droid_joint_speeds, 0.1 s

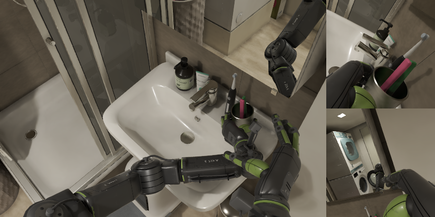R joints 90 34 -51 129 -137 78 -64, 448 6 1321, 39 82 -41, 91 -26 34, 96, tips 15 -12 123, 21 106 124, 4 106 125, -13 107 122, -28 104 102. L joints 57 2 -54 61 -23 -97 166, 694 156 977, 91 15 -39, 22 -97 14, 61, tips 16 -11 125, 21 -86 126, 4 -86 125, -13 -87 122, -27 -92 108. Torso joints 432. Camera 133 -117 1853, 37 46 -81, 71 -70 -7

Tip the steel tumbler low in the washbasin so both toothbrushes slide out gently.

[0.00, 0.00, 0.00, 0.00, 0.00, 0.00, 0.00, 0.00, 0.000, 0.000, 0.000, 0.000, 0.000, 0.000, 0.000, 0.000, 0.000, 0.000, 0.000, 0.000, 0.000, 0.000, 0.000, -0.25, 0.14, 0.41, 0.68, 0.23, -0.39, 0.08, 0.52, 0.000, 0.000, 0.000, 0.000, 0.000, 0.000, 0.000, 0.000, 0.000, 0.000, 0.000, 0.000, -0.001, 0.012, 0.001, 0.000]
